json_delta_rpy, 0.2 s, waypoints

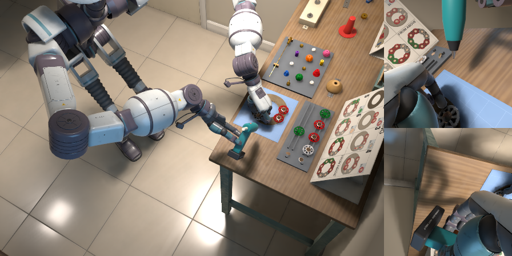R 793 58 177, 99 8 -13, -15 44 -88, 39, tips 25 49 154, 33 96 156, 5 121 153. L 725 276 10, 4 0 -100, -99 12 -4, 21, tips 24 -29 133, 25 -86 135, 9 -56 79. Base. Camera 1204 -449 1476, -39 29 -88, 70 71 -8

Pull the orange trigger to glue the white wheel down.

{"right": {"position": {"x": -0.1, "y": -0.3, "z": 0.9}, "rotation": {"roll": 0.1, "pitch": 0.0, "yaw": -0.1}, "grip": 0.20, "thumb": {"thumb_x": 6.2, "thumb_y": 23.0, "thumb_z": -9.1}, "index": {"index_x": -2.8, "index_y": -23.7, "index_z": -4.7}, "middle": {"middle_x": 0.0, "middle_y": 0.3, "middle_z": 0.1}}, "left": {"position": {"x": -0.2, "y": -0.2, "z": -0.1}, "grip": 0.05, "thumb": {"thumb_x": 1.0, "thumb_y": -6.0, "thumb_z": -1.0}, "index": {"index_x": 1.0, "index_y": 7.0, "index_z": -2.0}, "middle": {"middle_x": 0.0, "middle_y": 0.0, "middle_z": 0.3}}, "base": {"forward": 0.0, "left": -0.1, "turn_left": 0.0}}
